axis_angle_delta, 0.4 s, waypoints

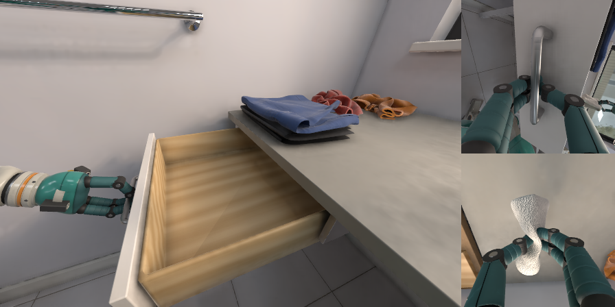R 403 -407 1000, 2 1 -100, 82 58 3, 3, tips 0 -15 145, 12 5 146, -12 6 146. L 374 292 708, 50 -74 -46, 26 -38 89, 0, tips 0 1 142, 12 -1 144, -12 -2 144. Base. Head 14 32. Camera 189 22 977, 83 21 -52, 25 -97 0

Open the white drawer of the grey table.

right position: -0.1 0.0 0.0; gripper: 0.0; thumb: 0.0 3.2 -1.9; index: 0.0 -2.5 -1.4; middle: 0.0 -2.5 -1.4
left position: -0.7 1.3 0.0; rotation: -0.75 -0.62 0.22 0.6; thumb: 0.0 -2.3 -1.6; index: 0.0 1.9 -1.1; middle: 0.0 1.8 -1.1
base: 0.0 0.0 0.0
head: 0.1 -0.1
